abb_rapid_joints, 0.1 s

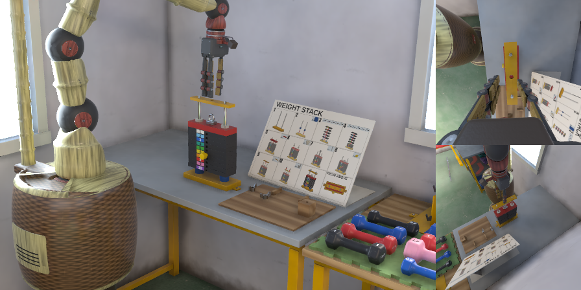R joints 24 -7 26 91 -2 73 -110, 463 -201 1059, -6 0 -100, 100 -6 -6, 43. Torso joints 91. Base. Camera -1257 -1561 1562, 75 58 -30, 62 -79 1
MoveAbsJ [24.2,-6.9,26.2,90.9,-1.6,73.0,-110.5], vmax, fine, tool0;
g_MoveTo 42.7;
Set_torso [91.1];
Set_base [0.0,0.0,0.0];

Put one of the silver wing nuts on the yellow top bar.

MoveAbsJ [26.1,-12.0,26.3,95.3,-1.7,73.5,-112.3], vmax, fine, tool0;
